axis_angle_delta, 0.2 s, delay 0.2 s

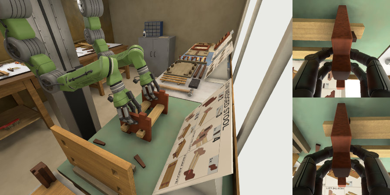R 546 -118 96, 42 -2 -91, -2 100 -3, 11, tips 18 -12 145, 18 15 146, -18 14 145, -18 -13 146. L 544 100 96, 42 0 -91, 0 100 -1, 11, tips 18 13 146, 18 -14 146, -18 -13 146, -18 13 146. Base. Camera 817 -478 485, -42 74 -52, 88 47 -4

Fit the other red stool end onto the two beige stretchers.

right position: 0.0 0.9 0.0; rotation: 0.72 -0.01 0.69 0.7; gripper: 0.0; thumb: 0.0 2.9 -1.7; index: 0.0 -4.4 -3.0; middle: 0.0 -4.2 -2.8; ring: 0.0 4.1 -2.8
left position: -0.1 0.1 -0.4; rotation: 0.58 0.81 0.11 0.4; gripper: 0.1; thumb: 0.0 -2.9 -1.7; index: 0.0 4.4 -3.0; middle: 0.0 4.4 -3.2; ring: 0.0 -4.2 -2.9
base: 0.0 0.0 0.0
